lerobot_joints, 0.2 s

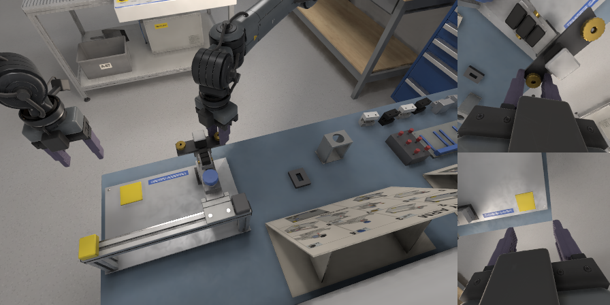R joints -19 47 -10 120 -84 -52 113, 226 -318 1046, 1 0 -100, 0 -100 0, 63. L joints -8 12 -57 103 21 -88 -20, 218 4 993, 0 0 -100, -84 -54 0, 31. Torso joints 737. Base. Camera 625 -77 1500, -56 15 -82, 28 96 -2
{"right_j1.pos": -19.1, "right_j2.pos": 46.5, "right_j3.pos": -10.2, "right_j4.pos": 119.7, "right_j5.pos": -83.8, "right_j6.pos": -52.0, "right_j7.pos": 112.9, "right_grip.pos": 68, "left_j1.pos": -8.4, "left_j2.pos": 11.9, "left_j3.pos": -57.2, "left_j4.pos": 102.8, "left_j5.pos": 20.7, "left_j6.pos": -88.3, "left_j7.pos": -19.8, "left_grip.pos": 33, "t1.pos": 737.0, "forward.pos": 0.0, "left.pos": 0.0, "turn_left.pos": 0.0}

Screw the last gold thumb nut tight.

{"right_j1.pos": -19.1, "right_j2.pos": 46.5, "right_j3.pos": -10.2, "right_j4.pos": 119.7, "right_j5.pos": -83.8, "right_j6.pos": -51.9, "right_j7.pos": 112.9, "right_grip.pos": 68, "left_j1.pos": -7.4, "left_j2.pos": 10.5, "left_j3.pos": -60.7, "left_j4.pos": 101.4, "left_j5.pos": 39.1, "left_j6.pos": -88.2, "left_j7.pos": -8.4, "left_grip.pos": 33, "t1.pos": 736.9, "forward.pos": -0.1, "left.pos": -0.1, "turn_left.pos": 0.0}
